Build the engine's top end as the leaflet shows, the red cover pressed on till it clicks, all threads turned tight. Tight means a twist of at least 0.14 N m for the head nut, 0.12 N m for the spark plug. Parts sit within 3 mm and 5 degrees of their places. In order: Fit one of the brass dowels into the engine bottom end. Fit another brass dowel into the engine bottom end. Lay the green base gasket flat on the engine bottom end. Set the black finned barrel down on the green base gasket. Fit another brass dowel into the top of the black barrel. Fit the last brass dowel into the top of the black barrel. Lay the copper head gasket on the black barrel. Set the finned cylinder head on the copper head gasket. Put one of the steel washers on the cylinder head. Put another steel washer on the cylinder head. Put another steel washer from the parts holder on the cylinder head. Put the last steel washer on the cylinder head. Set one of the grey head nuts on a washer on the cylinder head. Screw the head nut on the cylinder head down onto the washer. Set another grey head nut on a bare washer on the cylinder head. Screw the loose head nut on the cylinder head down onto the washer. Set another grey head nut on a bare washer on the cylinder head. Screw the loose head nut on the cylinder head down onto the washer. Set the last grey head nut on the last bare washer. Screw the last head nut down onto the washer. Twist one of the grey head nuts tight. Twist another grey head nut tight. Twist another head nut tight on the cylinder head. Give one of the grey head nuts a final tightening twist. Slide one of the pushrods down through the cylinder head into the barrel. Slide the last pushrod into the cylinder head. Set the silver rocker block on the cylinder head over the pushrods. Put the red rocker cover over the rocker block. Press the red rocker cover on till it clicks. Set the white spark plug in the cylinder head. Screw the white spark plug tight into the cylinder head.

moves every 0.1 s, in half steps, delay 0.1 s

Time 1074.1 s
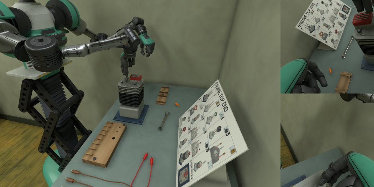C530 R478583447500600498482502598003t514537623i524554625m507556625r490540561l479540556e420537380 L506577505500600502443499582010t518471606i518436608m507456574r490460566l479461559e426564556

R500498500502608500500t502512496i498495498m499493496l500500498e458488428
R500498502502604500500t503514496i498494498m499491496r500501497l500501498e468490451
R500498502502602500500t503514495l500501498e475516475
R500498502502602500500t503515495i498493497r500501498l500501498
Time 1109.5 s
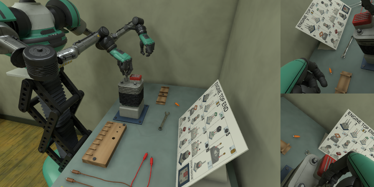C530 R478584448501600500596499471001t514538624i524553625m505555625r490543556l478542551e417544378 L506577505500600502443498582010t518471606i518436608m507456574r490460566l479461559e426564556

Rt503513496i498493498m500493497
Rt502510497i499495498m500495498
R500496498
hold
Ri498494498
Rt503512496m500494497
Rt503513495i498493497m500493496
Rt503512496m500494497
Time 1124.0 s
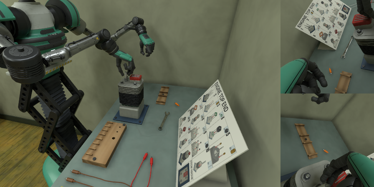C530 R478584447499600498589502545016t515531624i524562625m507563625r490540565l478539558e410540366 L506577504500600502443498582010t518471606i518436608m507456574r490460566l479461559e426564556

R504498500502400500500l500500501
R502498500502400500500
R500498500502396500500
R500498500502390500500
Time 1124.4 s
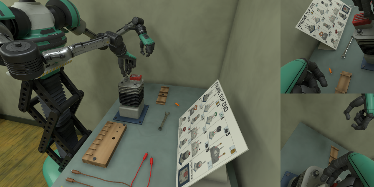C530 R478584447499600499528502596016t515531624i524562625m507563625r490540566l479539559e414539370 L506577505500600502443498582010t518471606i518436608m507456574r490460566l479461559e426564556

R500500502500384500500e554482591
R500500502500382500500
R500498502500408500500
R498498502500452500500
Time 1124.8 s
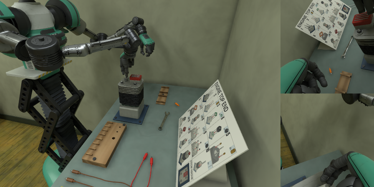C530 R478584447500600500458500591016t515531624i524562625m507563625r490540566l479539559e422536384 L506577505500600502443498582010t518471606i518436608m507456574r490460566l479461559e426564556

R500498498498486500500
R500498496
hold
Rt500505500i500496500m500496500
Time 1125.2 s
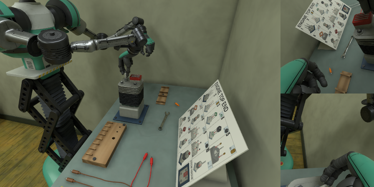C530 R478583447499600500440500580016t515531624i524562625m507563625r490540566l479539559e424535391 L506577505500600502443498582010t518471606i518436608m507456574r490460566l479461559e426564556

hold
Rt500505500i500495500m500496500
Rt501500500i500495500m500496500
Ri500495500m500496500
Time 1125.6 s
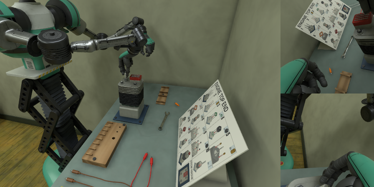C530 R478583447500600499440500580009t515535625i524559625m507559625r490540566l479539559e424535391 L506577505500600502443498582010t518471606i518436608m507456574r490460566l479461559e426564556

Rt500499500i500495500m500496501
Ri500495500m499500500
Rt500508498i499498499m499498499r500500499
Rt501515495i498496497m499495497r500500497l500500498
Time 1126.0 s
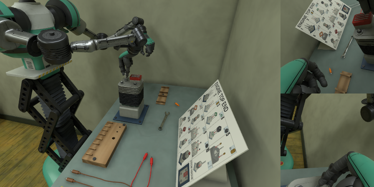C530 R478583448500600500440500580006t515533625i524554626m507556626r490540566l479539559e424535391 L506577505500600502443499582010t518471606i518436608m507456574r490460566l479461559e426564556

Rl501500497
R500500500500522500500t501510497i499496498m500497498r500500497
R500500502500560500500t501510497i499494498m500496498r500500497l501501497e474512432
R498498500500588498500r500500497
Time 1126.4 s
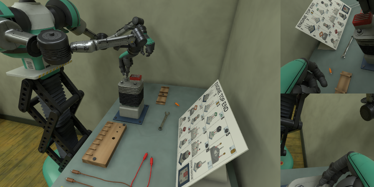C530 R478584447499600499444500583003t515537624i523554625m506555625r490540563l479539557e424535390 L507577505500600502443498582010t518471606i518436608m507456574r490460566l479461559e426564556

R498498500502598498500r500500497l500500498
R500498500502600500500t503510497i499495498r500500497l500500498e457500418
R500498500502600500500t504512496i499495498m500495497l500500498
R500498502502598500500t504513496i498494498m500494497r500501497l500501498
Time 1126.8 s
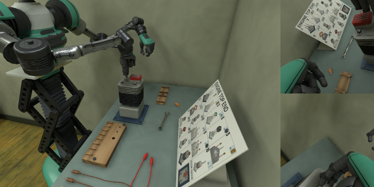C530 R478584447500600499508501600002t513537624i524553625m506556625r490540560l479540554e415537372 L506577504500600502443498582010t518471606i518436608m507456574r490460566l479461559e426564556

R500498502502596500500t504515495i498493497m500493497l500501498
R500498502502596500500
R500498502500596500500i498492497m500492497r500501499l500501499
R500498502500596500500t505515495m500491496
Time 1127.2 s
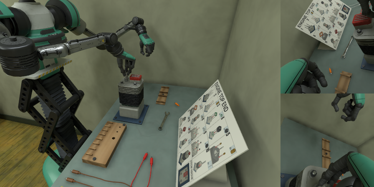C530 R478584447500600499570501572002t513538624i524554625m506556625r490541557l478541552e411534363 L506577505500600502443499582010t518471606i518436608m507456574r490460566l479461559e426564556

R500498502500598500500
R500500502502602500500r499502499
R500500502500602500500e537510564
R500498502500586500500
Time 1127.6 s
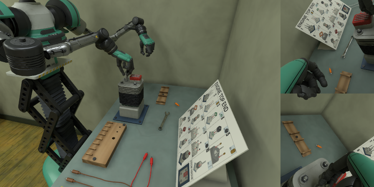C530 R478584447500600500599500510002t514538624i524553625m507556625r490542556l478542551e414536369 L506577505500600502443498582010t518471606i518436608m507456574r490460566l479461559e426564556

R500498502498550500500
hold
hold
R500498500500500502500t505513495i498494497m499492496
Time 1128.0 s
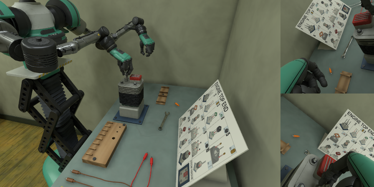C530 R478584448501600499596499471002t514537624i524553625m507556625r490543556l478542551e419537377 L506577505500600502443498582010t518471606i518436608m507456574r490460566l479461559e426564556

Rt502506498i499497499m499497498
Rt500499500i500501500m500501500
Rt500499500
Rt500498500i500502500m501502500
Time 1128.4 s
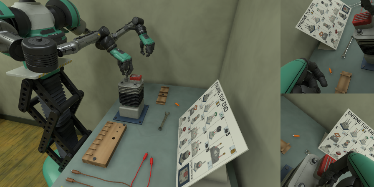C530 R478584448500600499596500471004t514536624i524554625m506557625r490543556l478542551e419537377 L506577505500600502443498582010t518471606i518436608m507456574r490460566l479461559e426564556

Rt500498500i500502500m500502500
Rt500496500i500505500m500505500
Rt501496500i500508500m500505500r500499502l500500503
Ri500506500m500503500r500498506l500499504
